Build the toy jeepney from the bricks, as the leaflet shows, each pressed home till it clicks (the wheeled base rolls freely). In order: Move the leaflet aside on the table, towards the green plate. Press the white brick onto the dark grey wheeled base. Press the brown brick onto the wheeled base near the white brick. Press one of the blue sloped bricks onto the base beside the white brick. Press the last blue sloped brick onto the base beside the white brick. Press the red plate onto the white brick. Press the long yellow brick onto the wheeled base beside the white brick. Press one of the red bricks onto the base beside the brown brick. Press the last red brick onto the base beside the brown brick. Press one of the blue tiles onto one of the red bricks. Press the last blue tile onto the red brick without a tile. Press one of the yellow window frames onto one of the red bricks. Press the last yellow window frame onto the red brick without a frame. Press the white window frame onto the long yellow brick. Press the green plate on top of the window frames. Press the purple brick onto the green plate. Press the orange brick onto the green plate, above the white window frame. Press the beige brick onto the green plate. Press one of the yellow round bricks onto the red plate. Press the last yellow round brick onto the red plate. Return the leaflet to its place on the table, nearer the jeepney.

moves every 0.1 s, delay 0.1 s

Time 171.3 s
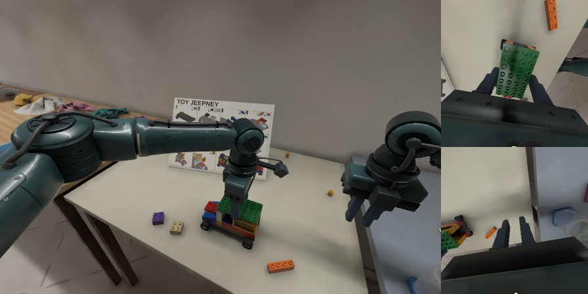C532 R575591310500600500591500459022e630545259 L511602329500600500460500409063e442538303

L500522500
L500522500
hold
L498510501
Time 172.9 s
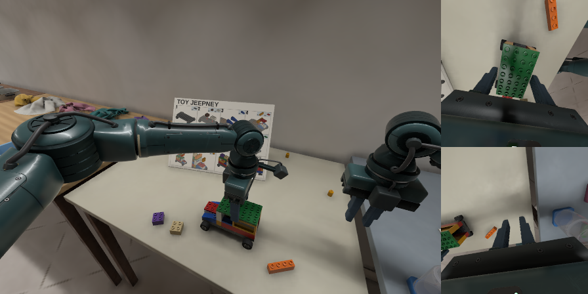C532 R575592310500600500591500459022e630545259 L511603328500600500460500409069e442538302

hold
L500488500
L497477500500499500500
L478484502500494500500
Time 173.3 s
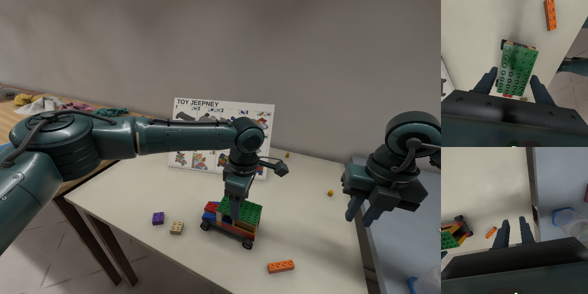C532 R575592310500600500591500459022e630545259 L511598328500600500460500408069e441535302

L459500505500489500481
L448508506500487500500e454498494
L448509505500486500500
L448508505500486500500
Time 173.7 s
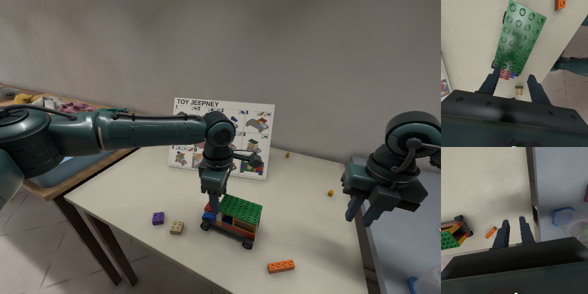C532 R575591310500600500591500459022e630545259 L491600330500600500477500403050e424534300

L448509505500486500500
L449510505500486500500
L449510506500487500500e464503484
L449510506499487501500e466501482
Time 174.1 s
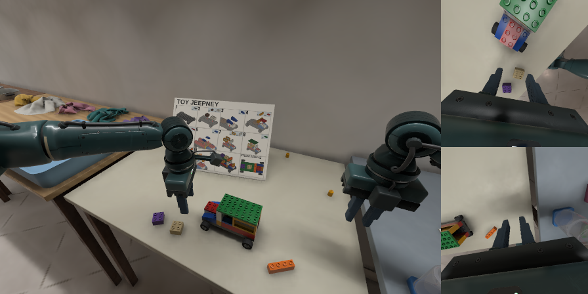C532 R575591310500600500591500459022e630545259 L469604332501600501497501400050e406537293

L450511505499486501500e469504482
L456519504500487500500e474508484
L464525504500489500500
L480518503
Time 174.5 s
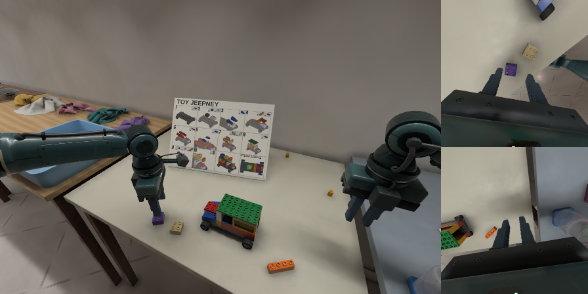C532 R575591310500600500591500459022e630545259 L451611334500600500516500401050e395539287

L493507501
hold
hold
L502515501500499500500
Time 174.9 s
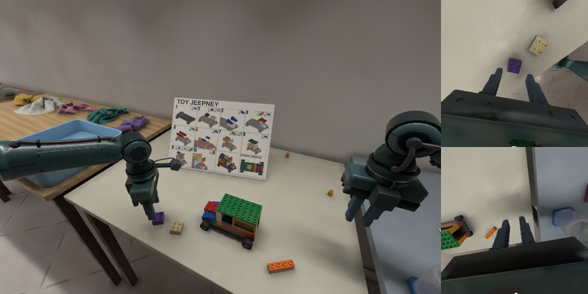C532 R575591310500600500591500459022e630545259 L449613334500600500517500401050e394540286

L503530502
L502529501
L501518501
L500509500
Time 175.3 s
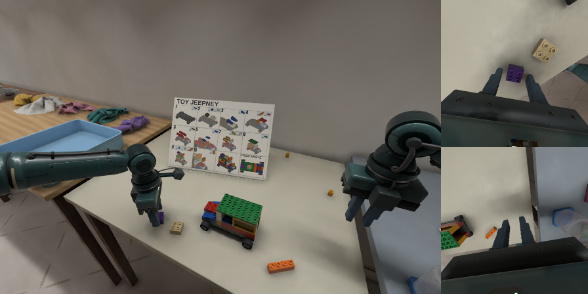C532 R575591310500600500591500459022e630545259 L449623335500600500518500402050e396546288

L500505500
L500502500
L500501500
hold
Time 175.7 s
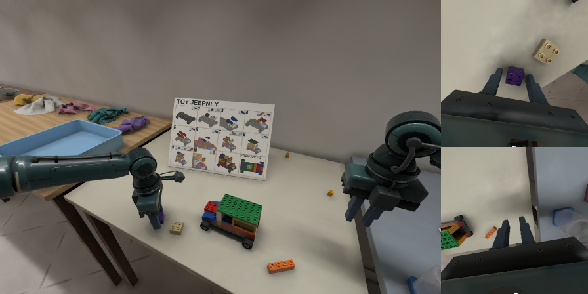C532 R575591310500600500591500459022e630545259 L449625335500600500518500402050e396546288

L500500500500500500460
L500500500500500500460
L500500500500500500460
L500500500500500500463
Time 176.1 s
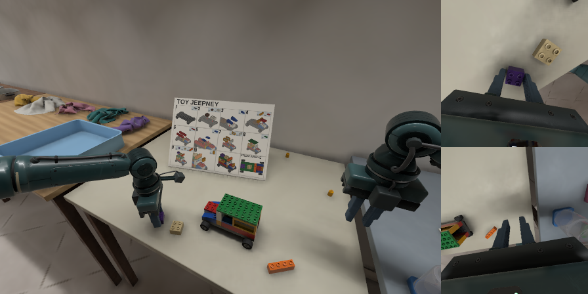C532 R575591310500600500591500459022e630545259 L449625335500600500518500402031e396546288

hold
hold
hold
hold
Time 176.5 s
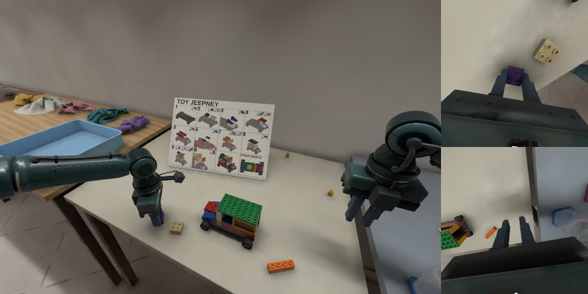C532 R575591310500600500591500459022e630545259 L449625335500600500518500402030e396546288

L500478500500503500500
L502457500500507500500e496477496
L510449498500510500500e501475499
L521456496500510500500e509478504
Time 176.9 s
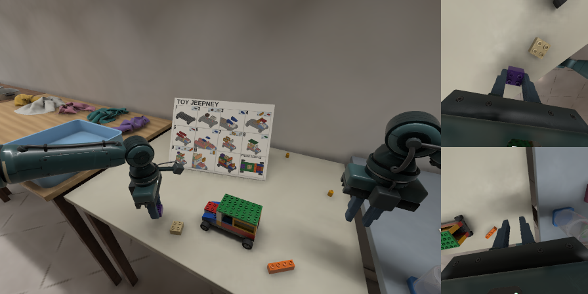C532 R575592310500600500591500459022e630545259 L451611335501600500509500400030e395540287

L534467494500510500500
L544476493500511500500
L549486492500511500500
L550491493500511500500
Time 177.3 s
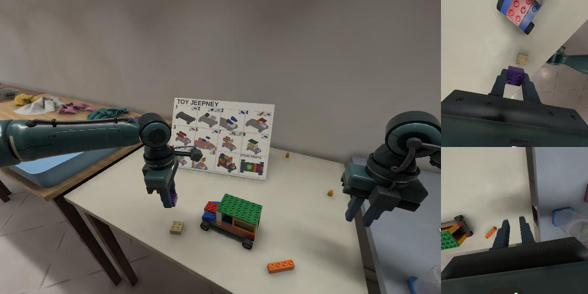C532 R575591310500600500591500459022e630545259 L468600332500600500494500400030e405534293

L551494492500510500500e537495516
L552495491500510499500e540495515
L552496492500511499500e541498513
L551497492500511499500e543500511
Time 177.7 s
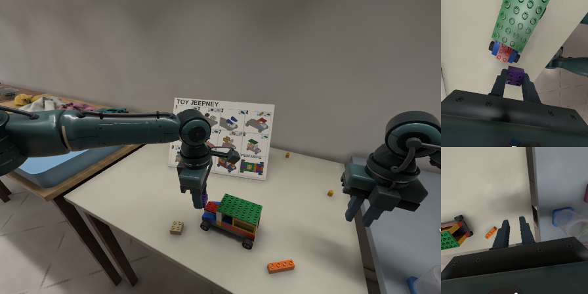C532 R575592310500600500591500459022e630545259 L490597329501600500478500402030e422533299

L551497492500510500500e544499508
L552496492500510500500
L552496492500510499500
L548497492500508499500
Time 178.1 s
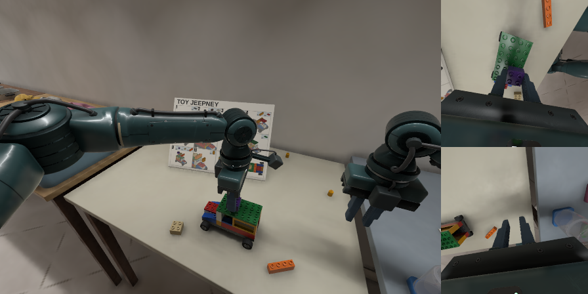C532 R575591310500600500591500459022e630545259 L512596326501600499464499407030e441534302

L530498495501505499500
L511500498
L501500501500500500500
hold
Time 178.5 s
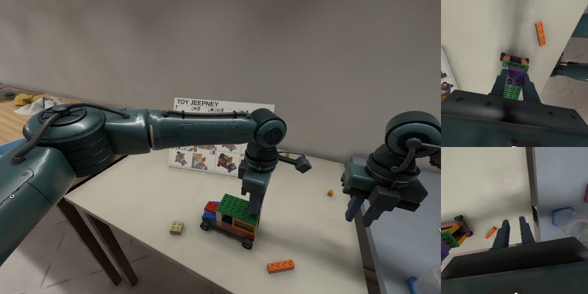C532 R575591310500600500591499459022e630545259 L520595324501600500460500408030e449534302

hold
hold
L499500500
hold
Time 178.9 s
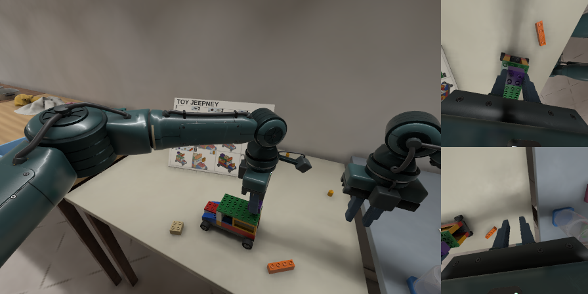C532 R575591310500600500591500459022e630545259 L520595324501600499460500408030e449534302

L498500501
hold
hold
hold
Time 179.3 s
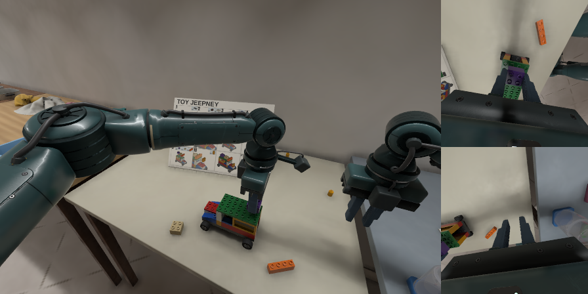C532 R575591310500600500591500459022e630545259 L520595325501600500460500408030e448534302

L501506499
L502512499
L501511499
L500505500
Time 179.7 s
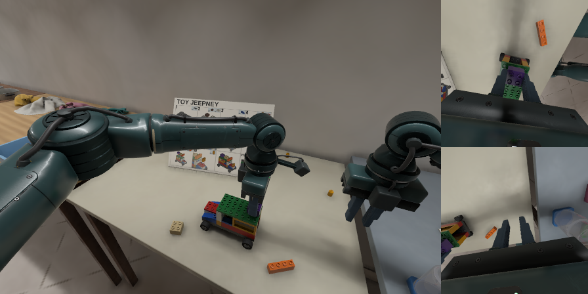C532 R575591310500600500591500459022e630545259 L520599324501600499460500408030e449536302

hold
hold
hold
hold
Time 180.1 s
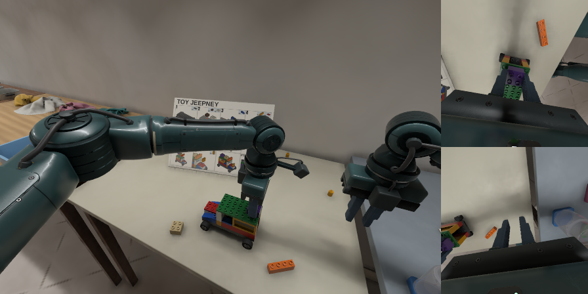C532 R575591310500600500591500459022e630545259 L520599324501600499460500408030e449536302

hold
L501500500
hold
L501500500
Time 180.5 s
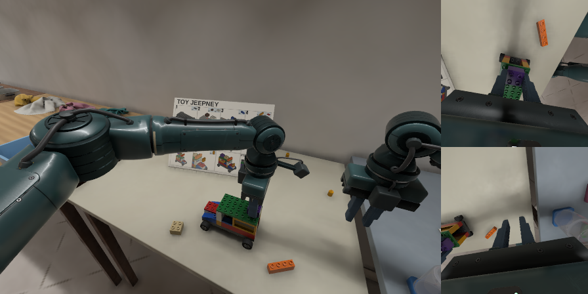C532 R575591310500600500591500459022e630545259 L520599324501600500460500408030e449536302

hold
hold
L500500500500501500500
L500501500
